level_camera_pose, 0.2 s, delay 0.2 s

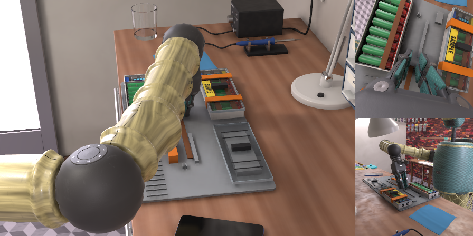R -11 677 1198, -6 87 49, 99 -1 12, 19. Camera 713, -1 51 86, 100 2 0
R497669550494587549599499512019

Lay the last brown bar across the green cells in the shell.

R497666549494587550599499512019
